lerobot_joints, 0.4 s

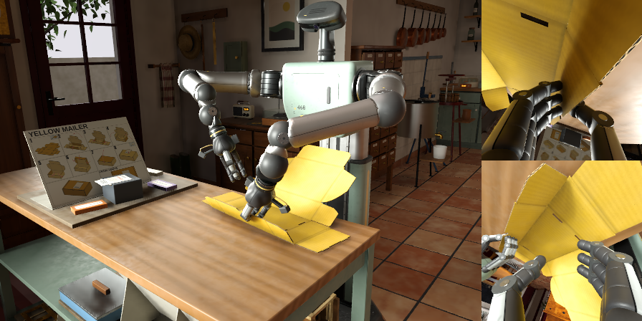R joints 98 57 -102 123 -56 13 -62, 441 -123 117, -2 50 -87, -76 -57 -31, 50, tips 0 -35 145, 23 33 146, 0 33 147, -23 32 146. L joints 86 27 -99 75 -61 30 -34, 568 44 50, -21 -53 -82, 97 -1 -25, 0, tips 0 11 144, 23 -7 146, 0 -6 146, -23 -4 145. Torso joints 727. Base. Camera 1420 765 510, -72 -64 -25, -66 75 -3
{"right_j1.pos": 98.1, "right_j2.pos": 57.2, "right_j3.pos": -102.5, "right_j4.pos": 123.3, "right_j5.pos": -55.7, "right_j6.pos": 13.2, "right_j7.pos": -61.9, "right_grip.pos": 40, "right_thumb_x.pos": 0.0, "right_thumb_y.pos": -34.6, "right_thumb_z.pos": 144.9, "right_index_x.pos": 23.0, "right_index_y.pos": 33.0, "right_index_z.pos": 146.4, "right_middle_x.pos": 0.0, "right_middle_y.pos": 32.9, "right_middle_z.pos": 146.6, "right_ring_x.pos": -23.0, "right_ring_y.pos": 32.0, "right_ring_z.pos": 146.3, "left_j1.pos": 86.0, "left_j2.pos": 27.5, "left_j3.pos": -99.2, "left_j4.pos": 74.9, "left_j5.pos": -61.4, "left_j6.pos": 30.5, "left_j7.pos": -34.0, "left_grip.pos": 0, "left_thumb_x.pos": 0.0, "left_thumb_y.pos": 10.7, "left_thumb_z.pos": 144.5, "left_index_x.pos": 23.0, "left_index_y.pos": -7.2, "left_index_z.pos": 145.7, "left_middle_x.pos": 0.0, "left_middle_y.pos": -5.6, "left_middle_z.pos": 146.2, "left_ring_x.pos": -23.0, "left_ring_y.pos": -3.7, "left_ring_z.pos": 144.6, "t1.pos": 726.8, "forward.pos": 0.0, "left.pos": 0.0, "turn_left.pos": 0.0}

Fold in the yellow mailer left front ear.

{"right_j1.pos": 97.9, "right_j2.pos": 55.8, "right_j3.pos": -101.7, "right_j4.pos": 110.5, "right_j5.pos": -58.9, "right_j6.pos": 19.8, "right_j7.pos": -47.1, "right_grip.pos": 39, "right_thumb_x.pos": 0.0, "right_thumb_y.pos": -34.5, "right_thumb_z.pos": 145.0, "right_index_x.pos": 23.0, "right_index_y.pos": 32.7, "right_index_z.pos": 146.3, "right_middle_x.pos": 0.0, "right_middle_y.pos": 33.3, "right_middle_z.pos": 146.5, "right_ring_x.pos": -23.0, "right_ring_y.pos": 32.5, "right_ring_z.pos": 146.3, "left_j1.pos": 85.8, "left_j2.pos": 27.8, "left_j3.pos": -99.0, "left_j4.pos": 75.4, "left_j5.pos": -61.1, "left_j6.pos": 30.2, "left_j7.pos": -33.8, "left_grip.pos": 0, "left_thumb_x.pos": 0.0, "left_thumb_y.pos": -10.4, "left_thumb_z.pos": 132.9, "left_index_x.pos": 23.0, "left_index_y.pos": 2.1, "left_index_z.pos": 141.8, "left_middle_x.pos": 0.0, "left_middle_y.pos": 7.6, "left_middle_z.pos": 140.4, "left_ring_x.pos": -23.0, "left_ring_y.pos": 5.7, "left_ring_z.pos": 139.8, "t1.pos": 724.4, "forward.pos": 0.1, "left.pos": 0.0, "turn_left.pos": 0.0}
